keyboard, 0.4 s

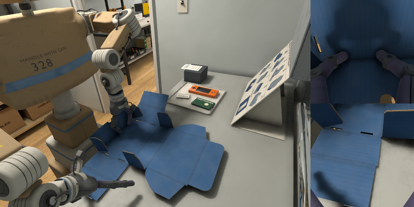R -204 488 364, 26 64 72, 94 1 -34, 126, tips 0 -102 126, 0 102 129. L -180 507 611, 1 100 0, -51 1 -86, 48, tips 0 32 146, 0 -32 146. Base. Camera 525, -5 54 84, 100 8 0

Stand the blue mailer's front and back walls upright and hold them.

R> d8 f22 w26 i2 e1 L> thumb 0 2 1 index 0 1 1
